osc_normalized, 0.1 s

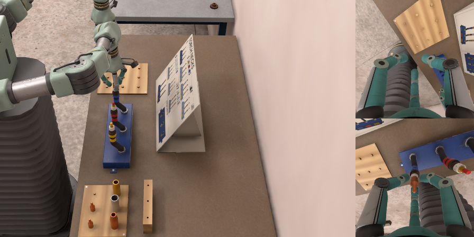R 465 102 191, 4 0 -100, -70 -71 -3, 26, tips 0 -21 147, 18 10 146, -18 10 146. L 413 329 245, 0 0 -100, 100 0 0, 35, tips 0 26 146, 22 -13 146, -22 -13 146. Base. Camera 627 -1221 1375, 5 69 -72, 100 -3 3

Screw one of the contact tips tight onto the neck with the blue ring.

[0.000, 0.000, 0.000, -0.002, 0.001, 0.004, 0.64, 0.000, 0.000, 0.000, 0.000, 0.000, 0.000, 0.000, 0.000, 0.000, 0.000, 0.000, 0.000, 0.000, 0.000, 0.000, 0.50, 0.000, 0.000, 0.000, 0.000, 0.000, 0.000, 0.000, 0.000, 0.000, 0.000, 0.000, 0.000]
